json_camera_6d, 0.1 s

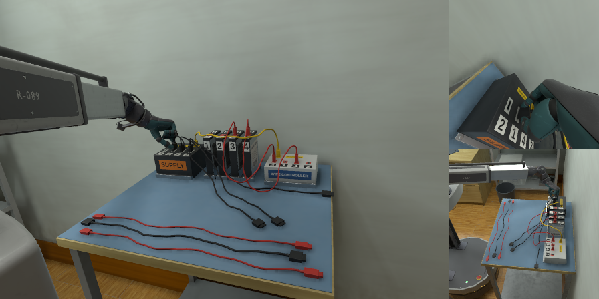R -197 -9 994, 47 87 15, 48 -39 79, 0, tips 6 40 118, 16 70 123, 7 33 70, -8 29 64, -17 31 57. Base. Camera 386, -9 -95 -31
{"arm": {"position": [-0.197, -0.009, 0.994], "rotation": [-0.742, 0.303, 0.599, 0.476, -0.392, 0.787], "gripper": 0.000, "thumb": [0.006, 0.040, 0.118], "index": [0.016, 0.070, 0.123], "middle": [0.007, 0.033, 0.070], "ring": [-0.008, 0.029, 0.064], "little": [-0.017, 0.031, 0.057]}, "base": [0.000, 0.000, 0.000]}

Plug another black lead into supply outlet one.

{"arm": {"position": [-0.195, -0.002, 0.997], "rotation": [-0.755, 0.304, 0.580, 0.463, -0.379, 0.801], "gripper": 0.000, "thumb": [0.021, 0.075, 0.096], "index": [0.025, 0.018, 0.097], "middle": [0.007, 0.033, 0.072], "ring": [-0.008, 0.029, 0.065], "little": [-0.017, 0.031, 0.058]}, "base": [0.000, 0.000, 0.000]}
